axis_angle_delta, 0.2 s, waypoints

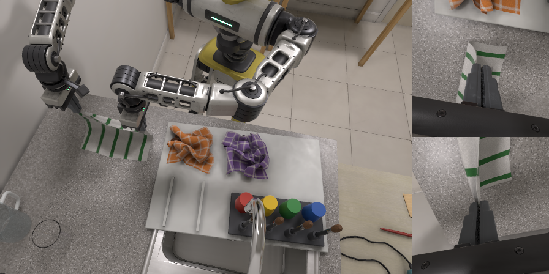R 538 -253 320, 0 0 -100, 94 34 0, 2. L 476 -55 302, 0 0 -100, 94 34 0, 2. Base. Camera 730 299 1011, -41 -22 -89, -52 85 3

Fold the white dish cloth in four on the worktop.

right position: -0.1 0.0 2.7; rotation: -0.38 0.93 0.00 0.1; gripper: 0.1
left position: -0.4 -0.1 2.5; rotation: 0.28 0.83 -0.47 0.2; gripper: 0.1
base: 0.0 0.0 0.0
